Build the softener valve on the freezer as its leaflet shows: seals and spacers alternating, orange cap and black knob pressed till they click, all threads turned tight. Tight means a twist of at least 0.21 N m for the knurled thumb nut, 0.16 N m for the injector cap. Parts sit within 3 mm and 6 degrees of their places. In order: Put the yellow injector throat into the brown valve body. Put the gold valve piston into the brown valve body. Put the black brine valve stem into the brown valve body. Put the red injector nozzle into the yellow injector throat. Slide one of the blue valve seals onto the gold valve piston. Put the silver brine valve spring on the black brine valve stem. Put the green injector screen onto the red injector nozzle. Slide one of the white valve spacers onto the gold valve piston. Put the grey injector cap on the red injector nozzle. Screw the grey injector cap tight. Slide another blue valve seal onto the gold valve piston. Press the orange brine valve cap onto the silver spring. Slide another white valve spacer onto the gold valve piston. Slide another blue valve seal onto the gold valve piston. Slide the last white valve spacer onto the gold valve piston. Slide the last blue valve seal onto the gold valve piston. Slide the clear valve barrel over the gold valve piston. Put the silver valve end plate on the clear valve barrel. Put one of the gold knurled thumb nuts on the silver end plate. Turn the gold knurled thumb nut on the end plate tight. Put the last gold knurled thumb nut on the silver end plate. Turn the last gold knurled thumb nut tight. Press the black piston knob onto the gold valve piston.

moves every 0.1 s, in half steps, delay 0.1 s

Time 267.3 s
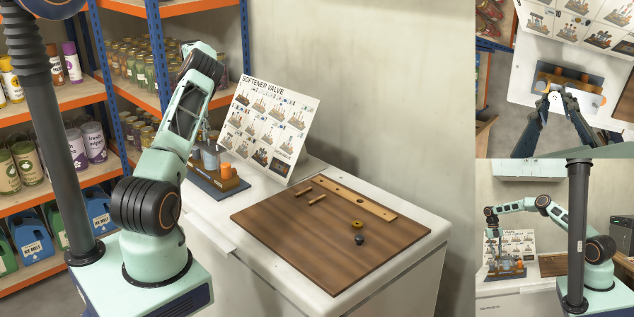C528 R458656597500600500586500449027e471578511

R500500500500606500500
R500500500498608499500
R500500500498608499500
R501500498500606500500
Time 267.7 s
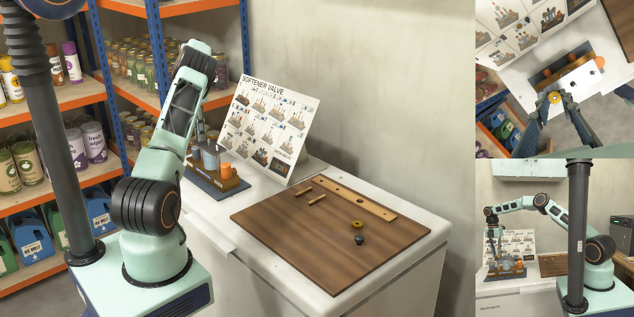C528 R458656597500600500521500402027e468576511

R501500498500606500500
R501500498498608499500e489496502
R500500497498608499500
R500500497498606499500
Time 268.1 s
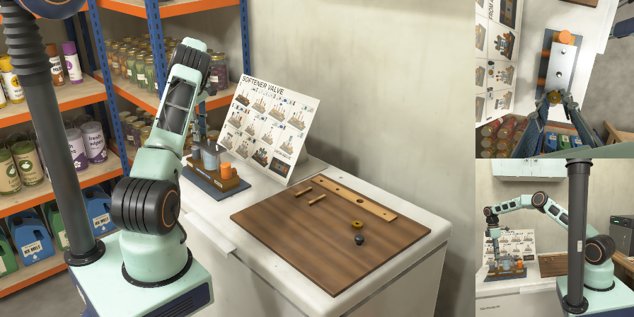C528 R458656598500600500443500418027e465574511

R500500497497608500500
R500500497497606500500
R500500497498606499500
R500500497498606499500
